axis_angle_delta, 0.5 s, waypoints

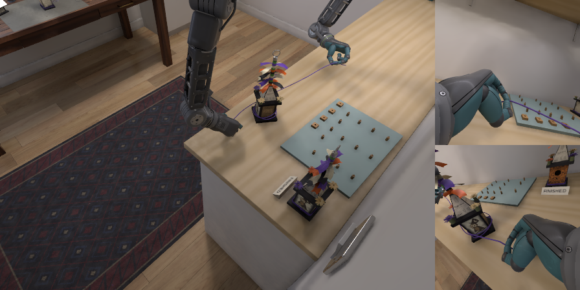R 136 -385 839, -35 65 -68, 94 27 -22, 0, tips 18 39 106, 20 49 107, 7 45 63, -11 43 56. L 261 133 906, 52 -71 -47, -83 -32 -45, 0, tips 17 -39 106, 20 -48 107, 7 -45 63, -10 -43 56. Base. Camera 608 -936 1612, -44 44 -79, 70 72 1

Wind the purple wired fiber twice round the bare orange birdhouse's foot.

right position: 0.0 0.0 0.1; rotation: 0.32 0.16 -0.93 2.8; thumb: 0.1 0.8 -0.4; index: 0.2 -0.8 -0.6; middle: 0.0 0.0 0.0; ring: 0.0 0.0 0.0
left position: 7.1 -3.3 1.0; rotation: 0.24 -0.70 -0.67 8.8; thumb: 0.1 -0.9 -0.4; index: 0.2 0.7 -0.5; middle: 0.0 0.0 0.0; ring: 0.0 0.0 0.0
base: 0.0 0.0 0.0
